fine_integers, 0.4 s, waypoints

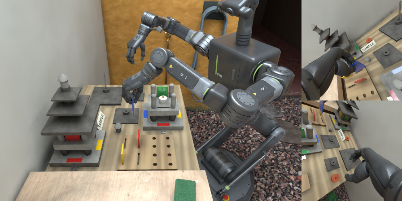R 414 -349 196, 0 0 -100, 97 24 0, 51, tips 15 13 124, 24 79 125, 6 80 125, -10 40 66, -22 39 59. L 585 -5 191, 5 -2 -100, -90 44 -5, 1, tips 15 -38 124, 24 -55 125, 7 -54 126, -10 -40 58, -21 -41 52. Base. Camera 857 695 700, -37 -74 -56, -89 45 0
41402,-34910,19596,-19312,-24711,-3,5139,1476,1337,12426,2424,7941,12539,648,8012,12532,-976,4008,6586,-2152,3946,5933,58479,-503,19066,-16448,26412,-608,100,1536,-3843,12438,2402,-5480,12485,744,-5407,12566,-953,-4035,5798,-2144,-4097,5238,0,0,0

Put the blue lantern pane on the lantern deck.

41432,-34875,19595,-19313,-24711,0,5144,1517,1308,12427,2421,7948,12537,644,8031,12527,-978,4013,6572,-2137,3924,5942,50401,-5417,24098,-16556,26359,-601,0,1611,-5444,11838,2262,-4906,12247,594,-4461,12088,-1049,-4209,5575,-2140,-4184,5059,1,-3,0
